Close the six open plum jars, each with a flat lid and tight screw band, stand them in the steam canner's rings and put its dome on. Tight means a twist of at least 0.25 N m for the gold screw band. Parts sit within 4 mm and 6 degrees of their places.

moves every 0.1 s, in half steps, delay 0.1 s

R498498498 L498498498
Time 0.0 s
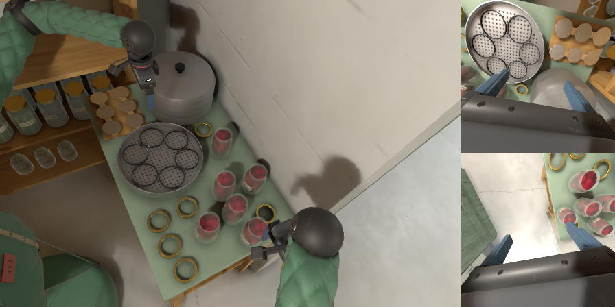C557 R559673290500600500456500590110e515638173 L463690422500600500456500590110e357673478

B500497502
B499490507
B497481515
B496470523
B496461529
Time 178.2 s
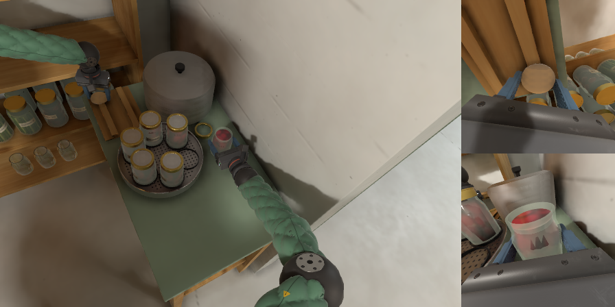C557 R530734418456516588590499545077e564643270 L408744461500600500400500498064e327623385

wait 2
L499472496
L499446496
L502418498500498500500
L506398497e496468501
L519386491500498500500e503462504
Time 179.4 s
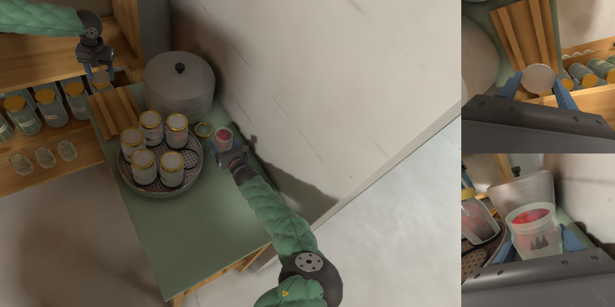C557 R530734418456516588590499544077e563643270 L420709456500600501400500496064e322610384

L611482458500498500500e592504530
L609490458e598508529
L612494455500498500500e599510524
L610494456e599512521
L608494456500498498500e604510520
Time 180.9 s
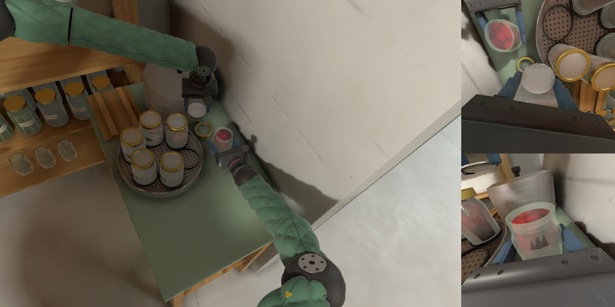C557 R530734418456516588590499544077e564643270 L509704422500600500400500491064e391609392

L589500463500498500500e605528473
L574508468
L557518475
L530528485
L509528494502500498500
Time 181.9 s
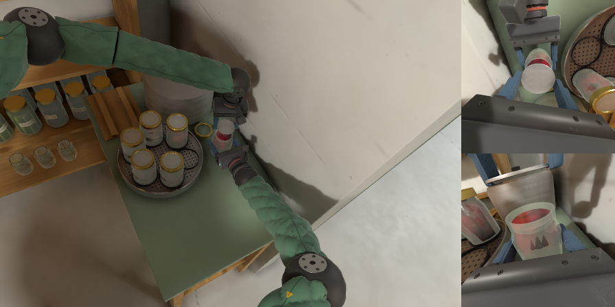C557 R530734418456516588590499544077e564643270 L533711413500600500401500489064e413616386

hold
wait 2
L499506496
L499516494
L499520494
L499516496e535524488
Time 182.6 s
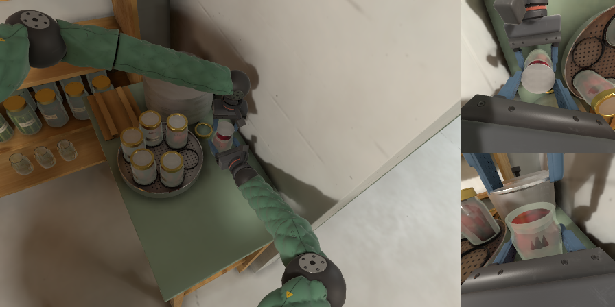C557 R530734418456516588590499544077e564643270 L533714413500600500401500489064e413617386

L499514496
L500512498
L500510498
L499510496
L499510496
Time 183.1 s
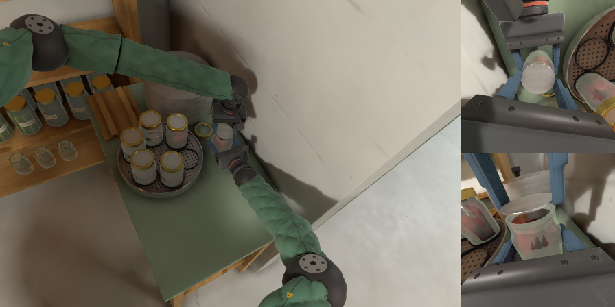C557 R530734418456516588590499544077e564643270 L533718413500600500401500489064e415619386

L499508496500500500513
L497504496
hold
L500496498
L500492498500498502500
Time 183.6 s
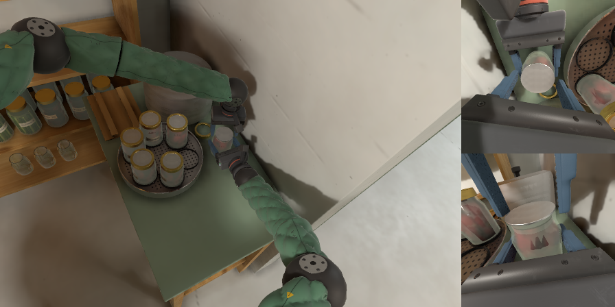C557 R530734418456516588590499544077e564643270 L533720413500600500401500489077e415621385

L493480505500490502500
L484468517500478500500
L466468538500464500503e496502501
L449480559500454500504e488504502
L442498570502450500500e492516501
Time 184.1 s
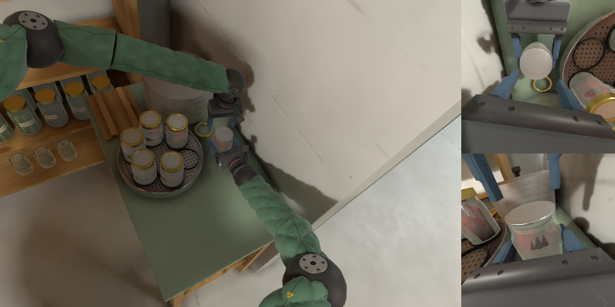C557 R530734418456516588590499544077e564643270 L528715419500600500405500469078e411618387

L444514568500452500500e495528497
L454530554500464500500e511538494
L468542538500480500500
L484554517
L493554505502498500500
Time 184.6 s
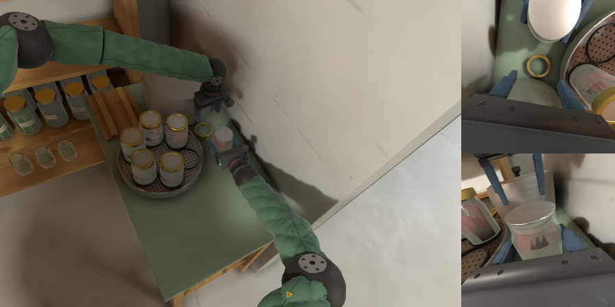C557 R530734418456516588590499544077e564643270 L516725435500600499419499441081e405623388

L498544498
L498532498
L500512498
hold
L499496496
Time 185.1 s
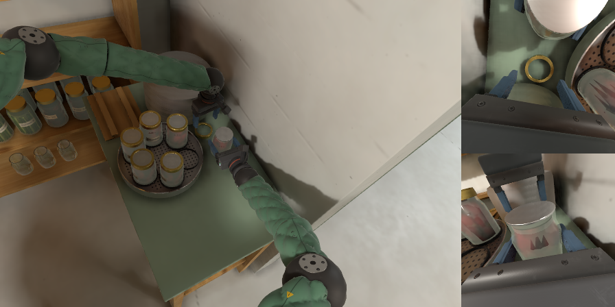C557 R530734418456516588590499544077e564643270 L516733435500600500419500441081e406628387

L499496496
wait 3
L499506496
L497518496e538528484
L497524494
L499522496
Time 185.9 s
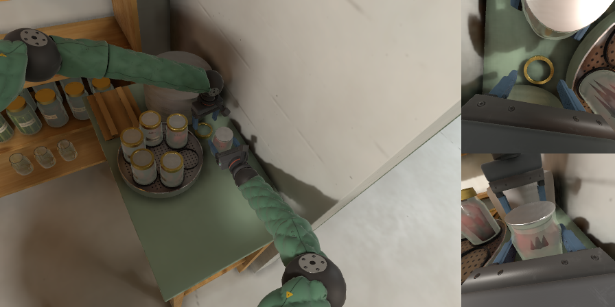C557 R530734418456516588590499544077e564643270 L515736435500600500419500441081e407629386

L497526494
L497526496
L497526496
L499526496
L499522496
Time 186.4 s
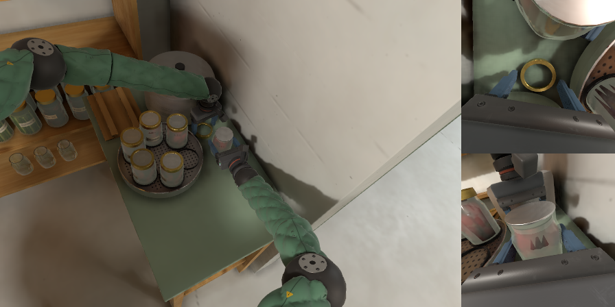C557 R530734418456516588590499544077e564643270 L515744435500600500419500441081e409634385

L500516498500500500460
L500506498502500500460
L499498496502500500460
L499498496500500500490
L499494496500500500490
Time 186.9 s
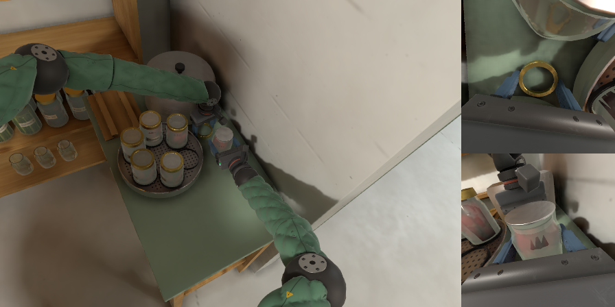C557 R530734418456516588590499544077e564643270 L515748435500600500419500441071e410637384

L499474496500500502490e527502490
L502448498e521486495
L502418498e512472502
L501400496500500500500e501462504
L504386489e505454505
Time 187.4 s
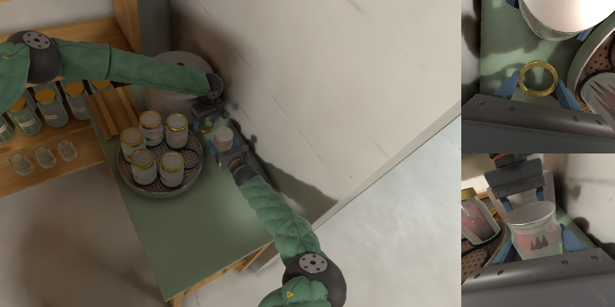C557 R530734418456516588590499545077e564643270 L515736434500600500420500441071e408630386

L513380482500496500500e509454503
L527386465500470500500e526458500
L540402449500440500500e538464494
L556430432500422500500e555478487
L563460423498418500500e566494481
